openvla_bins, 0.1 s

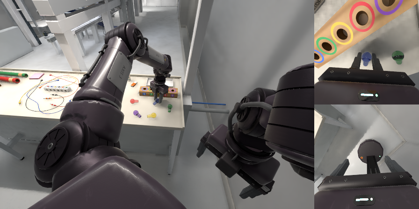R 158 165 322, 0 72 70, 64 53 -55, 110. L 5 -30 838, -7 76 64, 73 48 -49, 30. Camera 586, 0 -72 -70

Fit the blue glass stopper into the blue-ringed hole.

128 128 128 128 128 128 255 127 122 124 131 127 127 0
